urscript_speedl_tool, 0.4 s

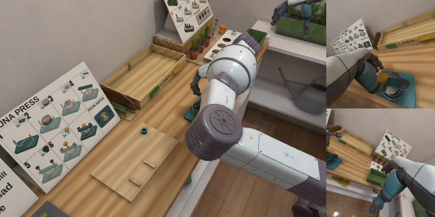R 555 530 1054, 0 100 0, -76 0 66, 119, tips 21 -14 152, 30 130 154, 6 130 155. L 188 723 847, 1 100 -1, 100 -1 2, 49, tips 22 -22 153, 34 -92 155, 9 -91 155. Camera 1756, 0 70 71, 100 0 0

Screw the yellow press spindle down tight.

speedl(in_tool([0.001, 0.000, 0.000, 0.00, 0.00, 0.00]), a=5) # right
rq_move(0) # right
set_thumb([0.000, 0.000, 0.000]) # right
set_index([0.000, 0.000, 0.000]) # right
set_middle([0.000, 0.000, 0.000]) # right
speedl(in_tool([-0.043, -0.062, 0.000, 0.00, 0.00, 0.00]), a=5) # left
rq_move(161) # left
set_thumb([-0.003, -0.010, 0.000]) # left
set_index([0.000, 0.000, 0.000]) # left
set_middle([0.000, 0.000, 0.000]) # left
